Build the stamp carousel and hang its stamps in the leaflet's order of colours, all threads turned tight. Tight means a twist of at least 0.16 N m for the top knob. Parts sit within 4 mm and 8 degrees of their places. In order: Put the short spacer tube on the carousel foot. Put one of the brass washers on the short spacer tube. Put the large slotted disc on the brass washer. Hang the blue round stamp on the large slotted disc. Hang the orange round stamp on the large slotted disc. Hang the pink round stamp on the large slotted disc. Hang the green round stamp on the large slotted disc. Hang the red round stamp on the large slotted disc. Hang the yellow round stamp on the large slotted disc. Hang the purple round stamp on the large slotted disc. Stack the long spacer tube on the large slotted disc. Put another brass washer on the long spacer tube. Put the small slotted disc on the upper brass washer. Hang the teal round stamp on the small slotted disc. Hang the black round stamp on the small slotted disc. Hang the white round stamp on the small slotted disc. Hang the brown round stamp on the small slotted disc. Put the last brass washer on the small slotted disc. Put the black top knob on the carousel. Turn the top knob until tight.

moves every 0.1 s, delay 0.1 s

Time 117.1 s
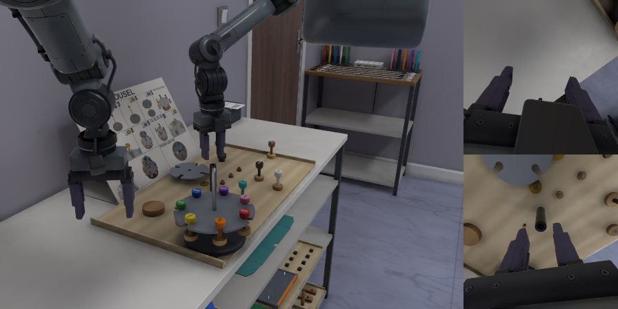C523 R488622537500600500586500550037e535515580 L440608432500600500600500507082e445495373

hold
hold
R500505500
R499511500
R499517500
R499521500
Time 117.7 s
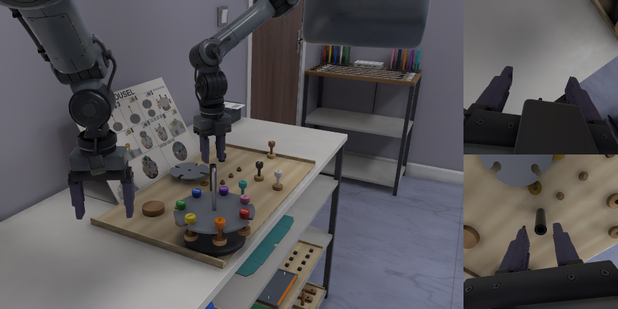C523 R487625537500600500586500550037e534516579 L440608432500600500600500507082e445495373

R501522500e495508494
R501521500
R500517500
R500513500
R500507500
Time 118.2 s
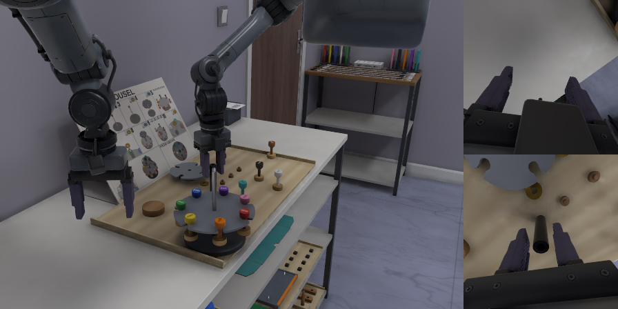C523 R488636537500600500586500550037e532521576 L440608432500600500600500507082e445495373

hold
hold
R500500500
R500500500500500500463
hold
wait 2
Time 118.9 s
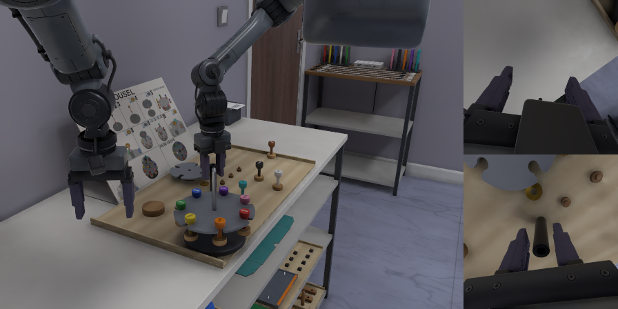C523 R488637537500600500586500550032e532522576 L440608432500600500600500507082e445495373

hold
hold
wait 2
R500494500
R500486500
R499474500
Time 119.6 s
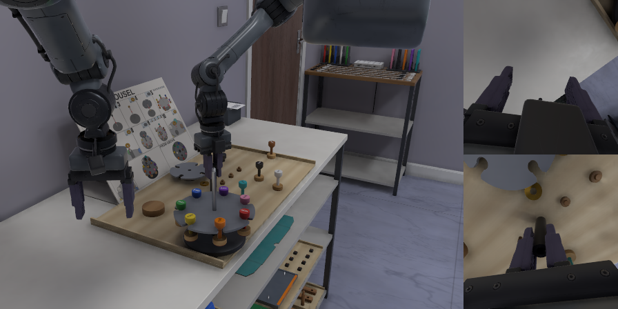C523 R488635537500600500586500550019e533520577 L440608432500600500600500507082e445495373

R499463500
R500454500
R500450500
R500449500e503475509
R500449500e502474508
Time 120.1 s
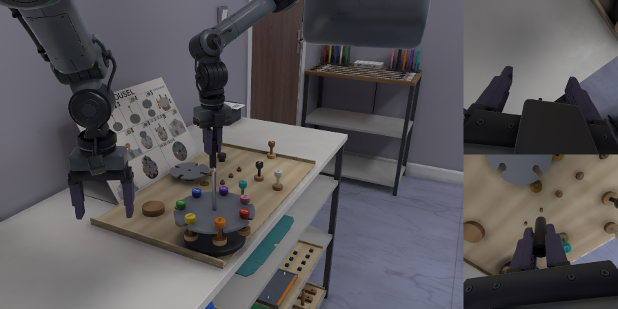C523 R487612537499600500586500550019e536509582 L440608432500600500600500507082e445495373

R499449500e500470507
R500450499e497463505
R500457495e493460502
R501468487e487465497
R502482473e477473490 Le499496503
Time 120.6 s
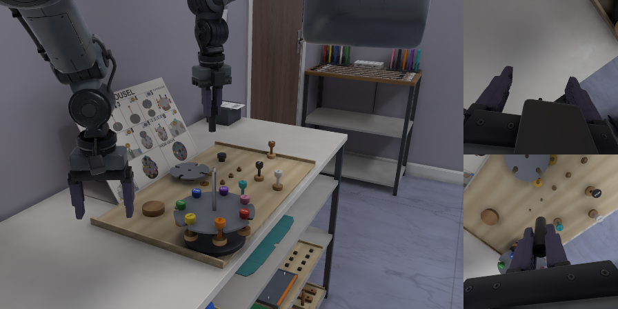C523 R487588536499600500586500550019e535493585 L440608433500600500600500507082e445495373

R503492460e470485485
R503498453e464494479
R503500449e459494472
R503500448e458494467
R504500448e461499466
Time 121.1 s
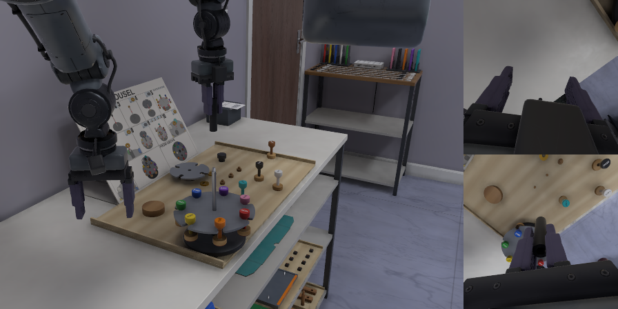C523 R489583512500600500586500550019e513484571 L440609433500600500600500507082e445495374

R504500448e463500463
R503500448e463493456
R503499449e466493452
R503499451e472500454
R503502457
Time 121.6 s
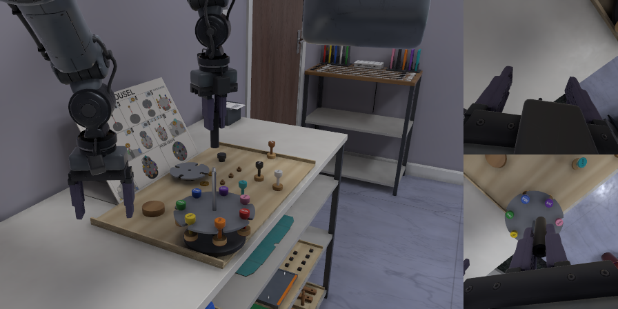C523 R491583486500600500586500551019e497482552 L440608432500600500600500507082e445494374

R503504466
R501507480
R500511491
hold
R500502500
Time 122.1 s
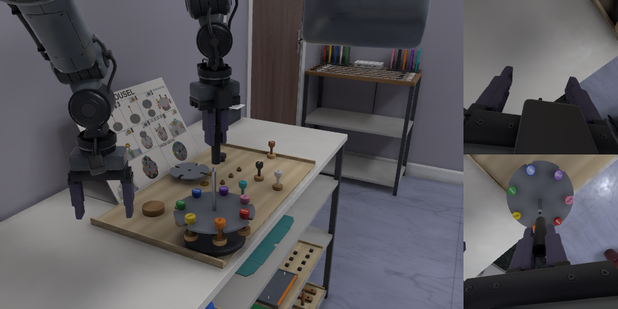C523 R492587471500600500586500551019e490487537 L440608432500600500600500507082e445494374

hold
hold
R498502504
R497503507
R497504507
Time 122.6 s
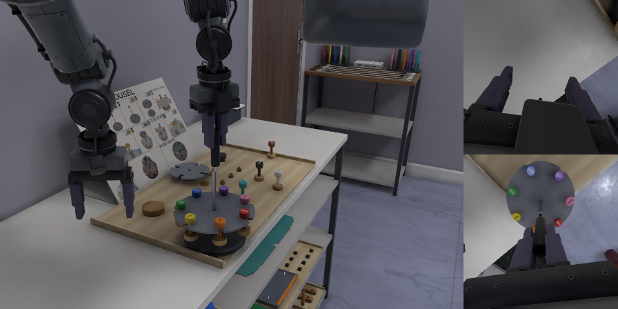C523 R492587472500600500586500550019e490487538 L440608432500600500600500507082e445494374

R498504504
R499505502
R499506501
R500507500
R500506500
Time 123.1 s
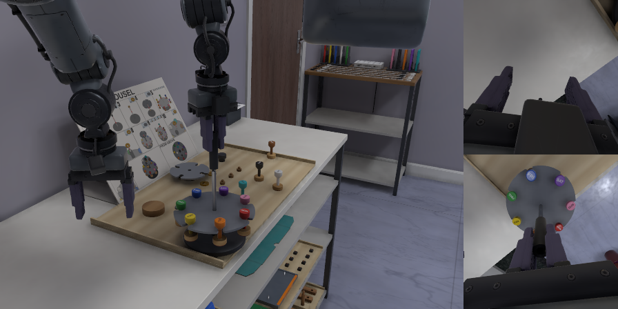C523 R491590474500600500586500550019e491489540 L440608432500600500600500507082e445494374

R500506500
R500505500
R500503499
hold
R500500500
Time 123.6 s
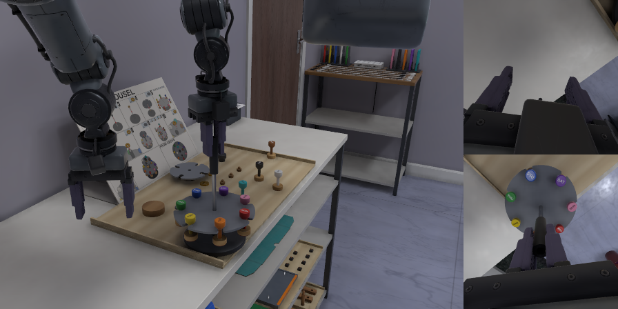C523 R491593473500600500586500550019e491491539 L440608432500600500600500507082e445494374

hold
R500501500
R500506500
R500512500
R500522500
R500531500
R500534500e500519494
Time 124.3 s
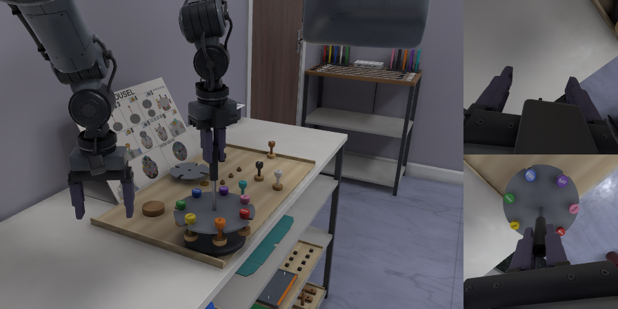C523 R491598473500600500586500551019e491495538 L440608433500600500600500507082e445494374

R500534500
R500527500
R500519500
R500512500
R500508500
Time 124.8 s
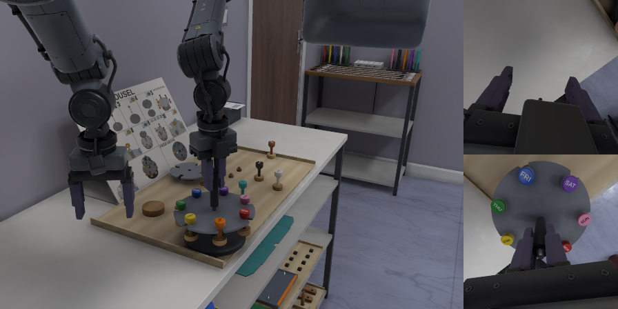C523 R491614473500600500586500551019e491505536 L440608432500600500600500507082e445494374

hold
hold
R500500500
hold
R500500500500500500518
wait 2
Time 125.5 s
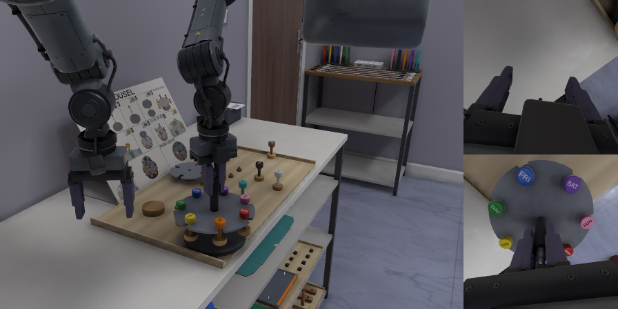C523 R491616473500600500586500551023e492507535 L440608432500600500600500507082e445494374

hold
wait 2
R500499500
R500493500
R500486500
R500474501
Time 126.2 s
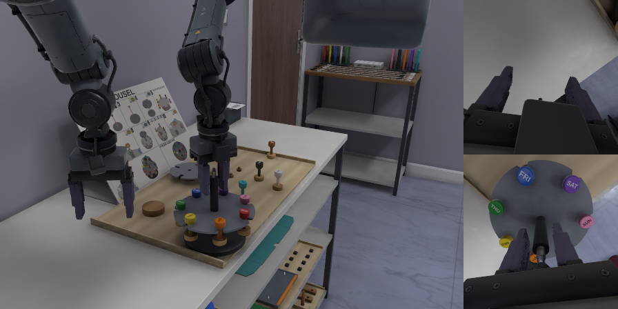C523 R491615473500600500586500551037e491506536 L440608432500600500600500507082e445494374

R500464500500500500508
R499465501
R500473504e500480505
R499482513500499499500e504483514
R497489525500498499500e509485522
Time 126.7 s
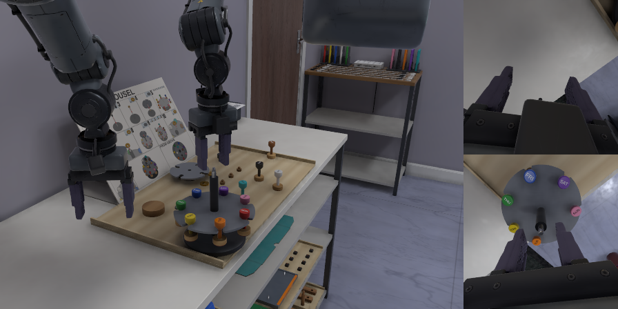C523 R491598475500600500586500551045e492494541 L440608432500600500600500507082e445494374

R495495539500497500500
R494498549500496500500
R494500553500495500500
R494502554500495500500
R494505553500495500500
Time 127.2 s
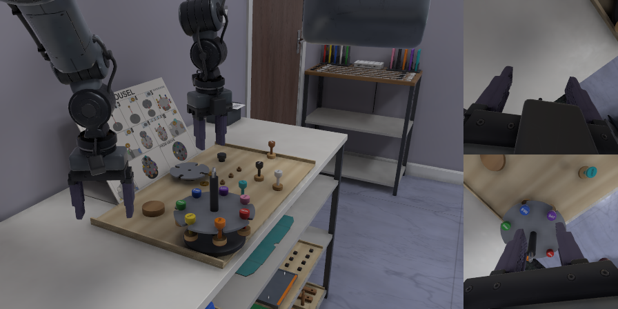C523 R488596496500600500583500556045e501489558 L440608433500600500600500507082e445494374

R494509553500495500500e528496530
R493515551500496500500e530504528
R493521550500496500500e530515525
R495527547500496500500e525519518
R496531544500496500500e522521514
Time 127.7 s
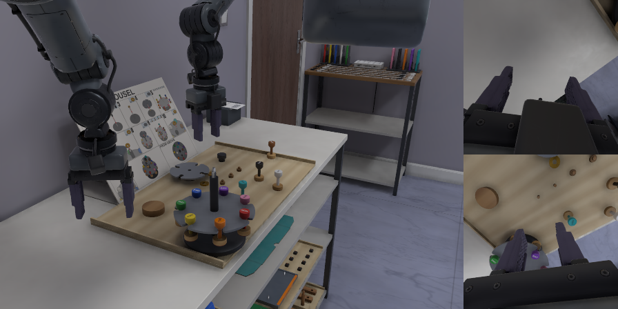C523 R484603525500600500578500563045e518490575 L440608433500600500600500507082e445494374

R495534541500497501500e517521509
R495538537501497501500e514526505
R497540527e507529499
R499540516500499500500e501526495
R498531507
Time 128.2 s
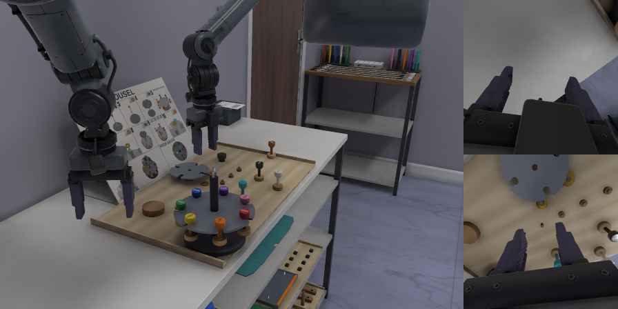C523 R482622545501600500574499567045e526503579 L440608433500600500600500507082e445494374

R499519503
R499508500
R500503500
hold
hold
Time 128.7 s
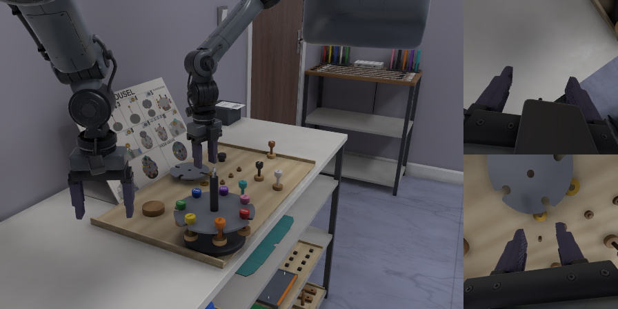C523 R482632547500600500573500568045e525509576 L440608432500600500600500507082e445494374

R500504500
R500509500
R500518499500499500500
R500525499
R500527499
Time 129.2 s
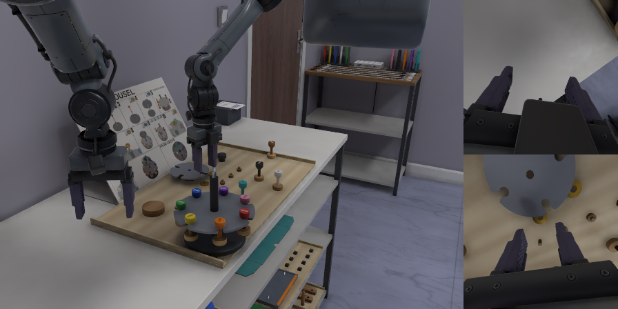C523 R481637547500600500573500568045e524512575 L440608433500600500600500507082e445495374

R500525500
R500519500500500501500
R500512500
R500505501
hold
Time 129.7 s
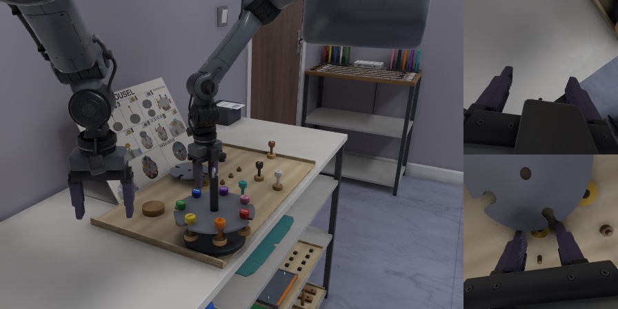C523 R482648547500600500573500568045e522520570 L440608432500600500600500507082e445494374

R500500500
hold
R500500500500500500460
R500500500500500500460
R500500500500500500460
R500500500
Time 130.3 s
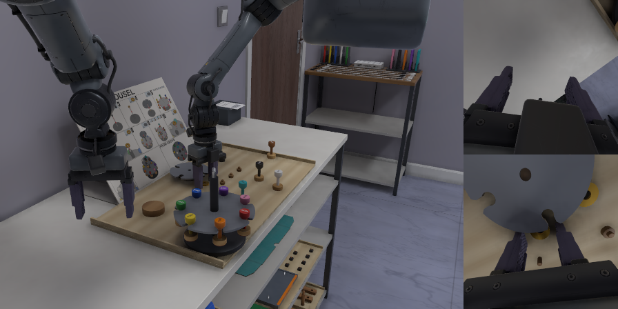C523 R482649547500600500573500568032e522520570 L440608432500600500600500507082e445495374

R500500500500500500468
hold
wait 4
R503496497
R506490493
R506480493
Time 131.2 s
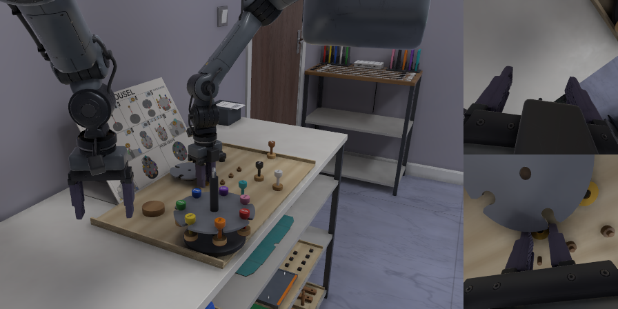C523 R482648547500600500573500568026e523520571 L440608432500600500600500507082e445495374

R504469495e504479512
R503458496
R502451493
R502453482
R504457471
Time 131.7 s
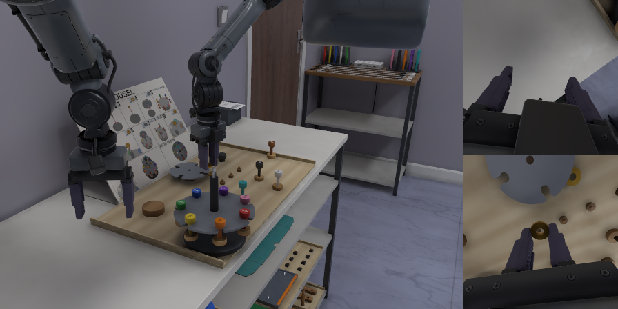C523 R484626542499600500573501568026e527506579 L440608433500600500600500507082e445495374

R505461463500500499500
R505464460e484485493
R505468457
R506471455
R507476452
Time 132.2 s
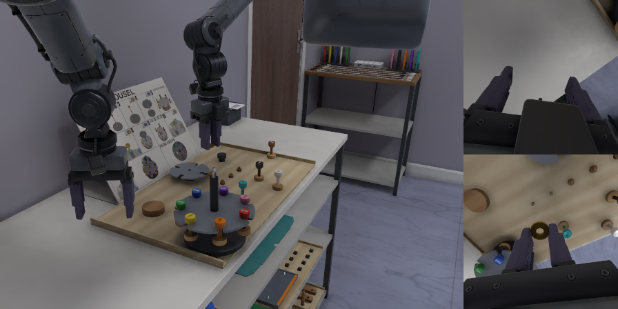C523 R487608524499600500573500568026e521499576 L440608432500600500600500507082e445495374

R507481450
R507488449e467502468
R507493447e466503464
R507497446e466504458
R507499447e466498452
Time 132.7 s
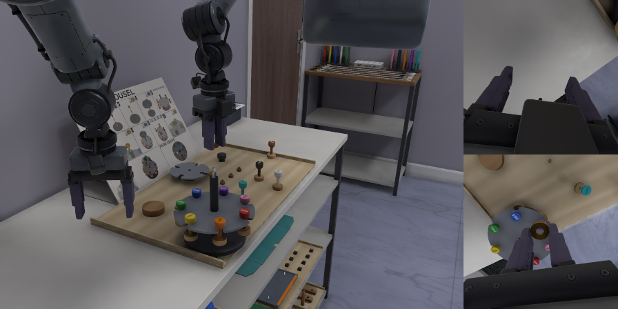C523 R491599496500600500573500568026e505499562 L440608432500600500600500507082e445494374

R507500450e471498453
R506500456e479503459
R505500468
R503500481
R501500492
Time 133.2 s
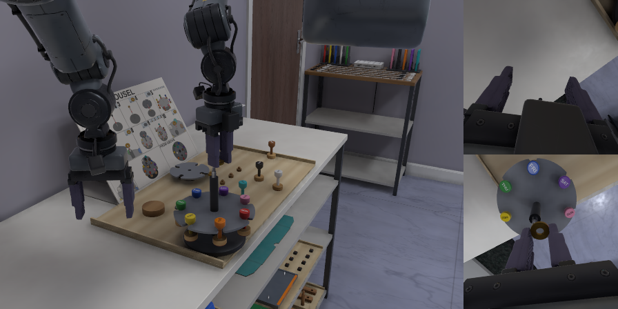C523 R495598470500600500573500568026e491501537 L440608432500600500600500507082e445494374

hold
hold
hold
R497501504
R493503508
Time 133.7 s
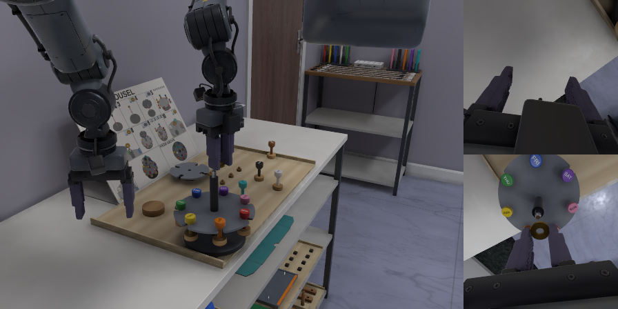C523 R495599469500600500573500568026e491501537 L440608432500600500600500507082e445494374

R493504508
R496504505
R498505501
R499507500
R500507500
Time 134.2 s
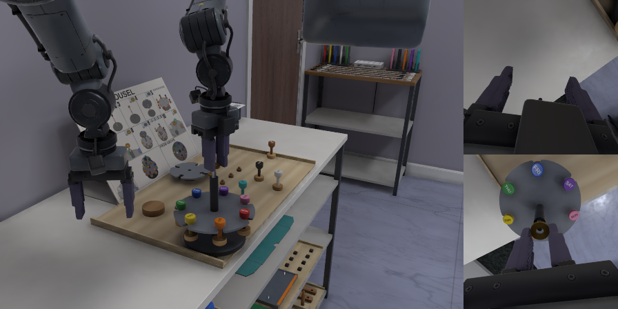C523 R492602472500600500573500568026e492502539 L440608432500600500600500507082e445494374

R500506500
R500505500
R500504500
R500503500
hold
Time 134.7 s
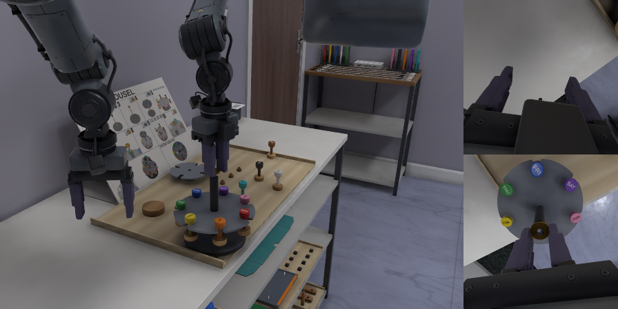C523 R492604472500600500573500568026e492504539 L440608432500600500600500507082e445494374

hold
hold
R500502500
R500505500
R500506500
R500506500
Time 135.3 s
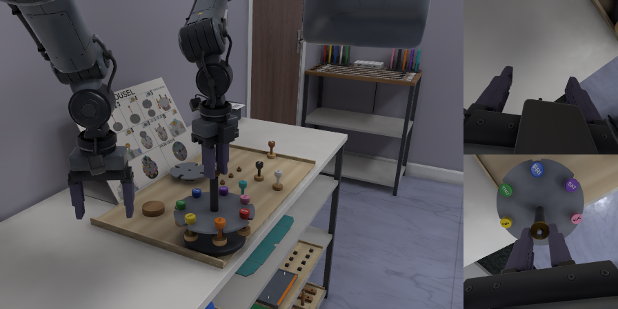C523 R492606472500600500573500568026e492505539 L440608432500600500600500507082e445494374

hold
R500501500
hold
hold
R500500500500500500519
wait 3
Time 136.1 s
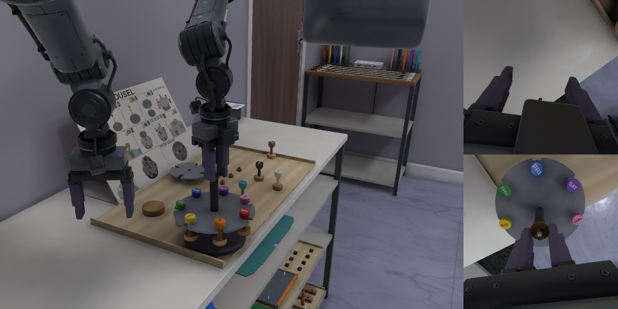C523 R492607472500600500573500568036e493506538 L440608432500600500600500507082e445494374

hold
hold
R500497500 L500500503500500500471
R500490500 L500500509500502500500
R497485504500502500509 L500500521500505500500
R492484510500506500500 L499500534500508500500
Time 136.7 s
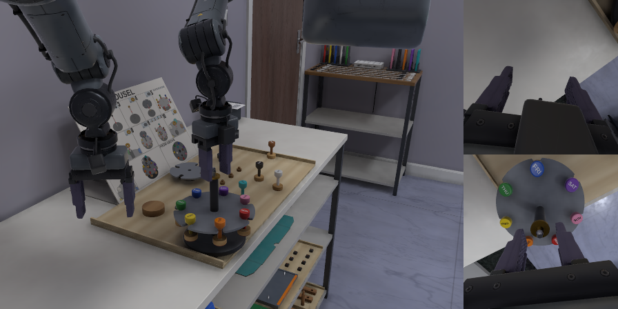C523 R492604472500600500573500568045e492503540 L440608435500600500600500505081e444495378

R484488520500513500500 L499501545500510500500
R475494530500520500500 L499501550500511500500
R469499537500524500500e513494526 L500505551500512500500
R467501540500526500500e513494524 L499510552500512500500e506508553
R466504541500527500500 L499516550500511500500e510511554
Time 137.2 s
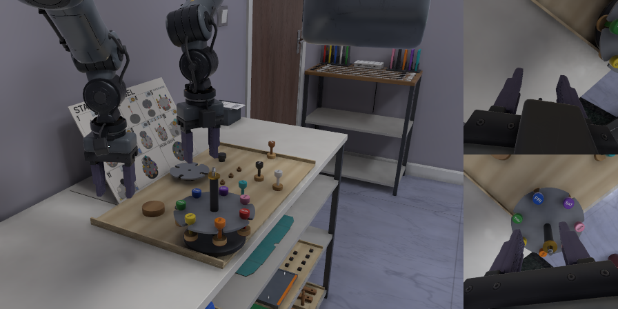C523 R481600484500600500589500545054e497500549 L440610458500600500599500487053e444498398

R466508541500527500500 L499522547500511500500
R468515539500526500500 L500528540500510501500
R469522537500524500500 L500532532501507501500
R471528534500523500500 L500529520500504500500
R472532532500522500500 L499522508500502500500
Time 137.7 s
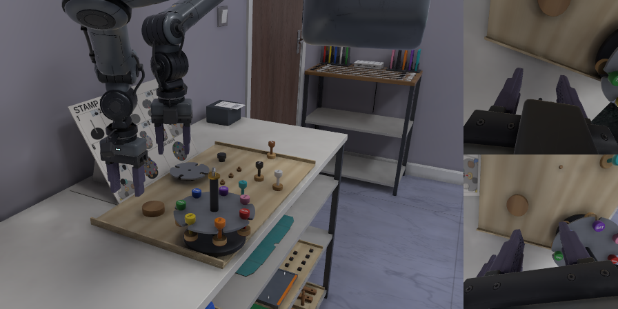C523 R463607507501600500600499497054e503503558 L439623482500600500595500469053e452508424

R477535527500518501500 L499513501
R483538518500513501500e497520487
R491535510501507501500
R496525504501503501500 L499500500
R499514501
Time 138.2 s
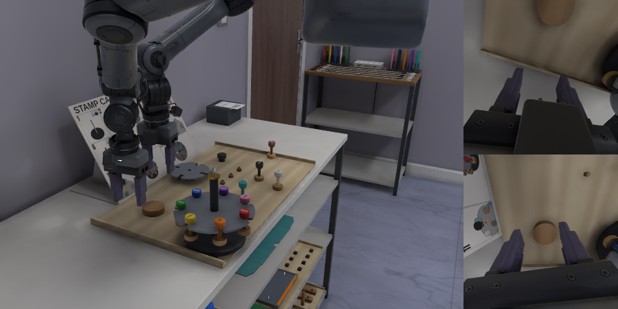C523 R452627519500600500594500467054e502515552 L439629484500600500594500467053e456513428

hold
hold
hold
hold
B500497500
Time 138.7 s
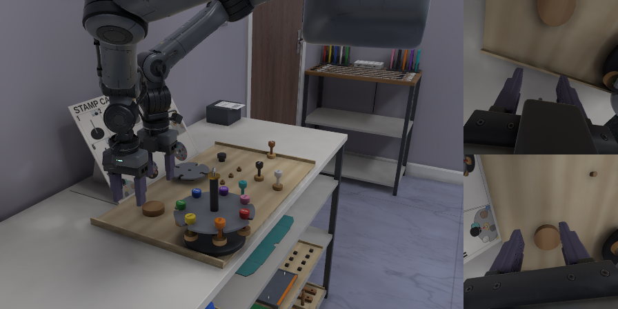C523 R452629520500600500594500466054e502516551 L439629484500600500594500467053e456513428

B500488500
B500475500
B499463500
B499453501
B499445501
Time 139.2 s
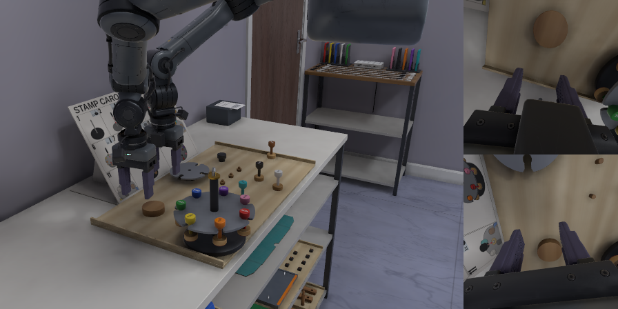C523 R456629531500600500594500466054e506516560 L443629495500600500594500467053e459513437

B499440501
B499437501
B499438501
B500443501
B500450500
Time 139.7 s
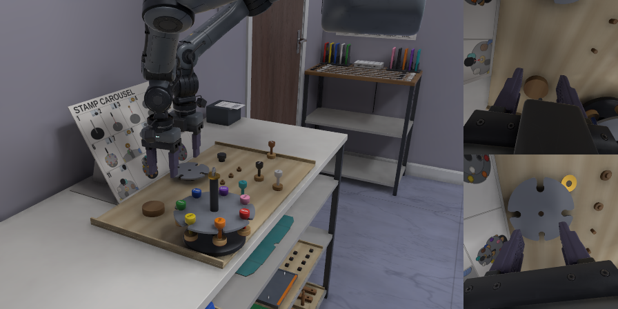C523 R468629562500600500594500467054e517516591 L455629526500600500595500467053e471513468

B499458500
B499468500
B500480500
hold
hold
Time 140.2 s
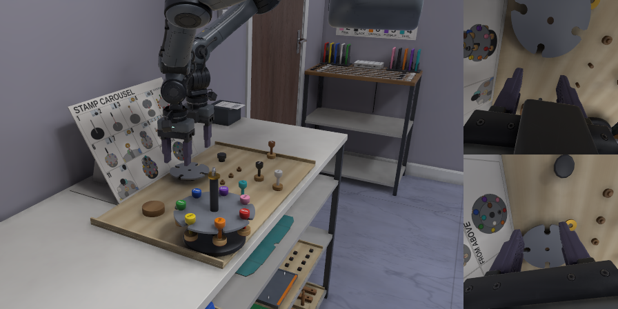C523 R474629580500600500594500467054e524516611 L461629544500600500595500467053e478513488

hold
hold
hold
hold
hold
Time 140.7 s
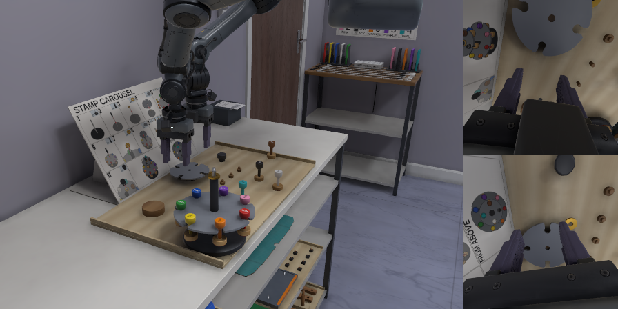C523 R474629578500600500594500467054e524516610 L461629543500600500595500467053e478513487

R500506500 L500506500
R501514501 L501514501
R503524501 L503524502
R503530503 L503530503500501500500
R502529501 L502529502
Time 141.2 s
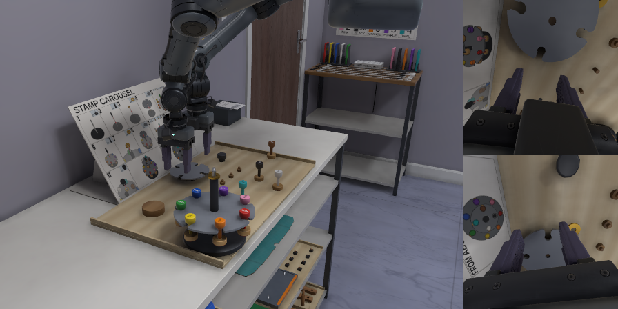C523 R474637579500600500594500467054e524519608 L461637543500600500594499467053e481518490

R500522500 L501522501
R499513498 L500514502
R498506497 L501507504
R498502496 L502502505
R498501495 L502500505
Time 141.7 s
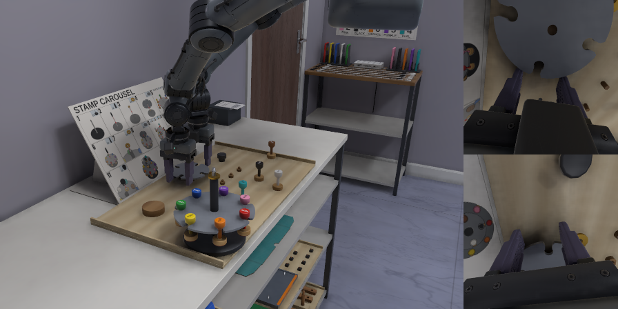C523 R474645578500600500594500467054e524526602 L462646545500600500594500467053e490527495

R498501494 L502500505
R498501493 L502500506
L503500507
hold
hold
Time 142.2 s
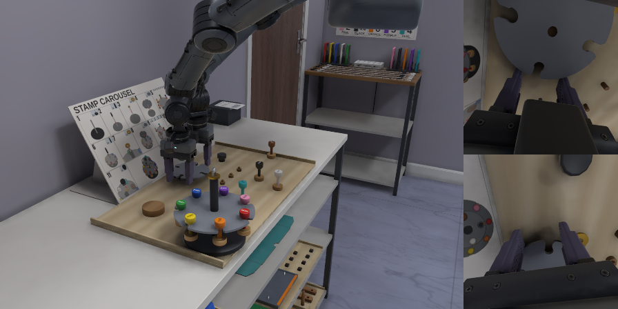C523 R474645578501600502594500467054e524526601 L462645545500600498594500466053e491527497

R498496493 L503496506
R498491493 L503491506
R497483493 L502483507
R498476493 L502476507
R497472493e499481514 L502472507
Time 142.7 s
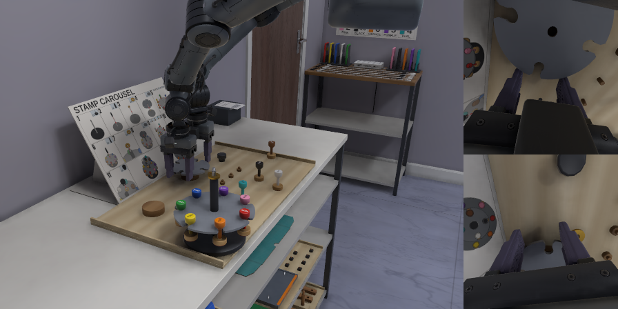C523 R474641578501600502594500467054e524524603 L462641545499600498594500466053e488524495

R498472493 L503471506
R498477493 L503477506
R498484493 L503484507
R498492493 L503492506
L503496507
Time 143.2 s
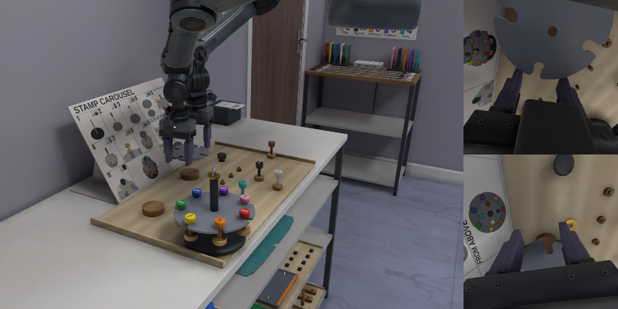C523 R474629578500600502594500467054e524516609 L462630545499600498594500466053e480515490

hold
hold
B500504500
B500512500
B500525500
B501537499
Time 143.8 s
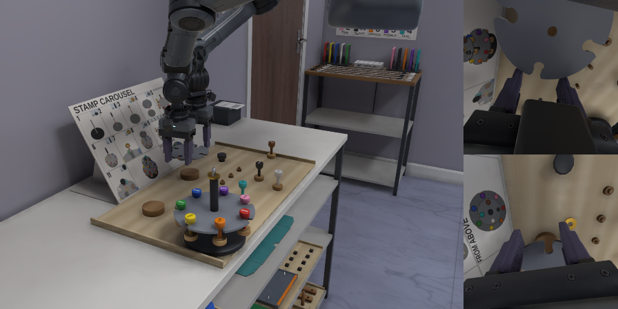C523 R473629576501600502594500467054e522516605 L461629543499600498594500466053e479515485

B501548499
R497498491 B501555499
B500560499
B500562499
B501561500
